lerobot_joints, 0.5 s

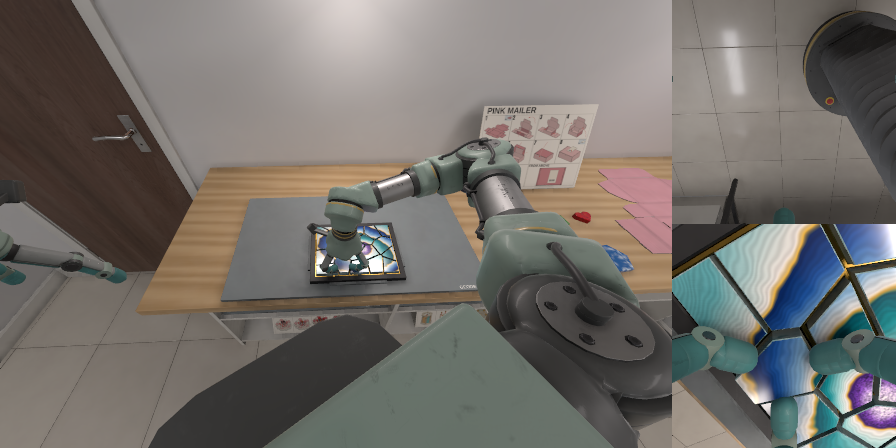R joints 77 53 -100 122 -138 92 -49, 394 -244 32, 2 -1 -100, 8 -100 1, 36, tips 0 -26 132, 21 13 132, -23 13 132. L joints 106 49 -81 120 -116 129 -62, 395 221 316, 0 0 -100, 0 -100 0, 142, tips 0 82 147, 71 -41 147, -71 -41 147. Torso joints 429. Base. Head -31 48. Camera 93 -40 612, 57 -34 -75, -51 -86 0
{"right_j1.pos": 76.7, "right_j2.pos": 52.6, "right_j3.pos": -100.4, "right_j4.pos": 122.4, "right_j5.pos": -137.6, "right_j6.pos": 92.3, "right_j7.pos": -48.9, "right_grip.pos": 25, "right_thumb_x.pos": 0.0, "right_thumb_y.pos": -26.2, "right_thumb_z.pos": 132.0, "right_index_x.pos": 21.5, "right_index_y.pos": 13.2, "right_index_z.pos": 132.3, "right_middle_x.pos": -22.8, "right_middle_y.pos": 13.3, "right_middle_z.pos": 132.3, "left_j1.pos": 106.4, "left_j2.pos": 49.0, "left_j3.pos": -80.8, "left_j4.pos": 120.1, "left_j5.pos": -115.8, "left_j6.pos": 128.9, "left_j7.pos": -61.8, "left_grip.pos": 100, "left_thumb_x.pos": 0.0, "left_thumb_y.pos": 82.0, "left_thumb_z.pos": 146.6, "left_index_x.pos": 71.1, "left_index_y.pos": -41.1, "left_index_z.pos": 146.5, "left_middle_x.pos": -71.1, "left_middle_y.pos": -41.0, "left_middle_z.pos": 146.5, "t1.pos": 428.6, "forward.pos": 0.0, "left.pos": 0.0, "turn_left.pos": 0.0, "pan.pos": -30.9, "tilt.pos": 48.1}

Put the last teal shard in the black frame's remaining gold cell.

{"right_j1.pos": 76.7, "right_j2.pos": 52.6, "right_j3.pos": -100.4, "right_j4.pos": 122.4, "right_j5.pos": -137.7, "right_j6.pos": 92.3, "right_j7.pos": -48.8, "right_grip.pos": 29, "right_thumb_x.pos": 0.0, "right_thumb_y.pos": -29.4, "right_thumb_z.pos": 131.9, "right_index_x.pos": 24.5, "right_index_y.pos": 15.1, "right_index_z.pos": 132.4, "right_middle_x.pos": -25.8, "right_middle_y.pos": 15.3, "right_middle_z.pos": 132.3, "left_j1.pos": 106.4, "left_j2.pos": 48.9, "left_j3.pos": -80.8, "left_j4.pos": 120.0, "left_j5.pos": -115.8, "left_j6.pos": 128.9, "left_j7.pos": -61.8, "left_grip.pos": 100, "left_thumb_x.pos": 0.0, "left_thumb_y.pos": 82.0, "left_thumb_z.pos": 146.6, "left_index_x.pos": 71.1, "left_index_y.pos": -41.1, "left_index_z.pos": 146.5, "left_middle_x.pos": -71.1, "left_middle_y.pos": -41.0, "left_middle_z.pos": 146.5, "t1.pos": 428.5, "forward.pos": 0.0, "left.pos": 0.0, "turn_left.pos": 0.0, "pan.pos": -30.7, "tilt.pos": 48.0}
